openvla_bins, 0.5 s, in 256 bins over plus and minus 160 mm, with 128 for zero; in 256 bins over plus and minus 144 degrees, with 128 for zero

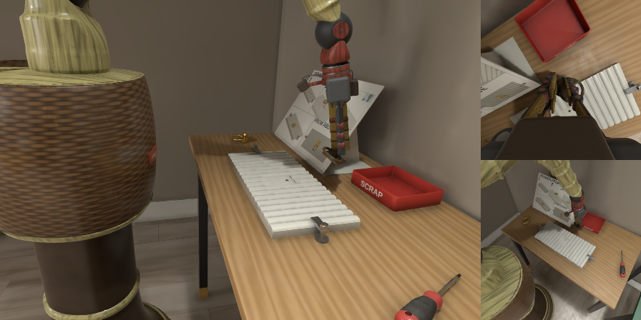R 259 -38 797, 18 92 36, -21 39 -90, 18. Base. Camera 358, 4 -93 -37

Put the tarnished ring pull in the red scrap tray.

175 131 128 135 114 113 17 128 128 128
